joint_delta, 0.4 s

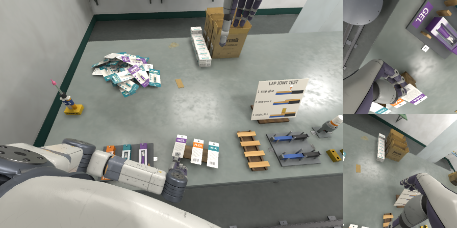R joints 115 7 -91 81 -102 86 -105, 583 68 581, 0 0 -100, 100 0 0, 96, tips 15 -12 123, 21 106 124, 4 106 125, -13 107 122, -28 104 102. L joints 22 31 -85 110 -12 -86 -82, 389 122 96, 94 21 -28, 27 6 96, 0, tips 15 -40 125, 23 -53 126, 6 -52 125, -9 -40 60, -21 -40 54. Torso joints 895. Base. Camera 118 29 798, 55 24 -80, 40 -92 0

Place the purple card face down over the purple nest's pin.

L434594501604442438581501t501492497i499503499m500503498r499500498l500500499
